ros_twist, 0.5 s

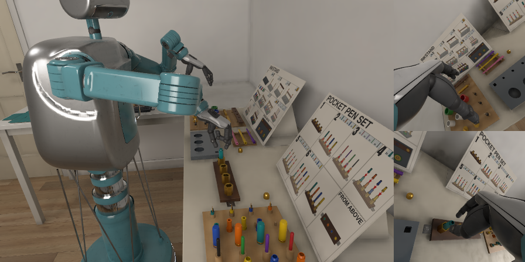R 470 -115 86, 3 -2 -100, 87 -50 4, 12, tips 15 28 124, 15 67 126, 7 43 68. L 409 238 225, 0 0 -100, -100 0 0, 96, tips 15 12 123, 21 -106 124, 4 -106 125. Base. Camera 388 -909 492, 0 92 -40, 100 -3 -7

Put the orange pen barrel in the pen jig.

right_twist: {linear: {x: 0.040, y: -0.163, z: 0.051}, angular: {x: 0.00, y: 0.00, z: 0.00}}
right_gripper: {position: 0.012}
right_thumb: {thumb_x: 0.000, thumb_y: 0.000, thumb_z: 0.000}
right_index: {index_x: 0.000, index_y: 0.000, index_z: 0.000}
right_middle: {middle_x: 0.001, middle_y: 0.000, middle_z: 0.007}
left_twist: {linear: {x: 0.000, y: 0.000, z: 0.000}, angular: {x: 0.00, y: 0.00, z: 0.00}}
left_gripper: {position: 0.096}
left_thumb: {thumb_x: 0.000, thumb_y: 0.000, thumb_z: 0.000}
left_index: {index_x: 0.000, index_y: 0.000, index_z: 0.000}
left_middle: {middle_x: 0.000, middle_y: 0.000, middle_z: 0.000}
cmd_vel: {linear: {x: 0.000, y: 0.000}, angular: {z: 0.000}}
